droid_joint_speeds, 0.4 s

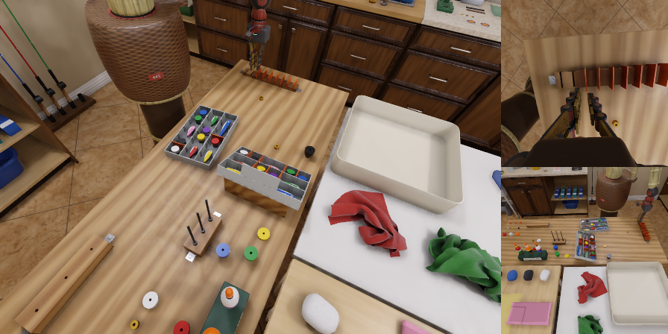R joints -69 23 48 90 -2 18 -56, 209 457 80, 1 -1 -100, 80 60 0, 13. Torso joints 419. Base. Camera 1139 -46 707, -52 29 -81, 43 90 5

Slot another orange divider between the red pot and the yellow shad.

[-0.10, 0.08, -0.03, -0.10, -0.02, 0.04, 0.09, 0.90, 0.000, 0.000, 0.000, 0.000]
